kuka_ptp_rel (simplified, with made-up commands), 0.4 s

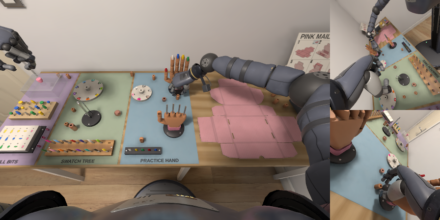R joints 78 31 -97 76 111 -45 -62, 591 -71 50, 16 0 -99, -1 100 0, 25, tips 15 27 125, 24 67 126, 6 67 126, -9 40 66, -21 39 59. L joints 83 77 -59 87 124 -101 -64, 440 409 323, 0 0 -100, -9 100 0, 14, tips 17 -26 106, 17 -68 108, 7 -44 74, -10 -40 66, -21 -39 60. Torso joints 692. Base. Head 0 56. Camera 121 0 590, 56 0 -83, 0 -100 0

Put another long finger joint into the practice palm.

R: PTP_REL {A1 -2.03, A2 -0.58, A3 0.32, A4 -1.45, A5 -0.40, A6 0.84, A7 -1.47}
R: GRIP(16.5)
R: SET_thumb({thumb_x 0.4, thumb_y 5.4, thumb_z -0.7})
R: SET_index({index_x 0.0, index_y -3.4, index_z -0.7})
R: SET_middle({middle_x 0.0, middle_y -2.8, middle_z -0.7})
R: SET_ring({ring_x -0.5, ring_y -0.1, ring_z -2.4})
L: PTP_REL {A1 -0.01, A2 0.08, A3 0.01, A4 0.07, A5 0.04, A6 0.02, A7 -0.01}
L: GRIP(14.5)
